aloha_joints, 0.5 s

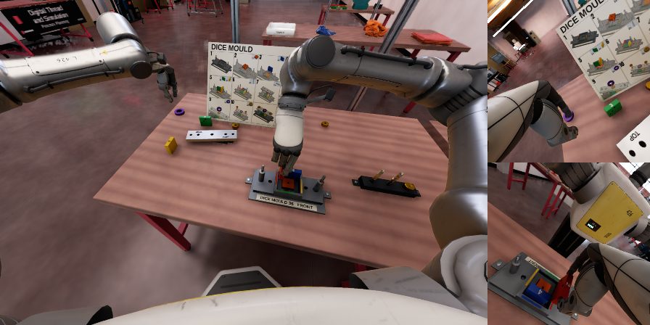R joints 78 62 -57 126 137 -90 -79, 407 -153 113, -1 2 -100, -95 32 2, 31, tips 13 15 134, 16 77 135, 7 48 67, -11 46 60. L joints 84 60 -73 100 70 -63 51, 754 202 152, 0 0 -100, -98 22 0, 11, tips 15 -32 134, 16 -70 135, 7 -47 81, -11 -44 71. Torso joints 632. Base. Camera 133 -8 466, 64 -7 -77, -10 -99 0
[1.474, 1.054, -1.282, 1.739, 1.215, -1.106, 0.895, 0.10, 0.015, -0.032, 0.134, 0.016, -0.070, 0.135, 0.007, -0.047, 0.081, -0.011, -0.044, 0.071, 1.353, 1.087, -0.996, 2.200, 2.393, -1.567, -1.370, 0.30, 0.013, 0.015, 0.134, 0.016, 0.077, 0.135, 0.007, 0.048, 0.067, -0.011, 0.046, 0.060, 0.632, 0.000, 0.000, 0.000]

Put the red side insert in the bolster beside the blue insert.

[1.474, 1.054, -1.282, 1.739, 1.215, -1.106, 0.895, 0.10, 0.016, -0.032, 0.134, 0.017, -0.069, 0.135, 0.007, -0.047, 0.080, -0.011, -0.044, 0.071, 1.303, 1.079, -1.017, 2.217, 2.332, -1.547, -1.385, 0.15, 0.012, 0.025, 0.133, 0.017, 0.067, 0.133, 0.007, 0.048, 0.068, -0.011, 0.046, 0.061, 0.632, 0.000, 0.000, 0.000]
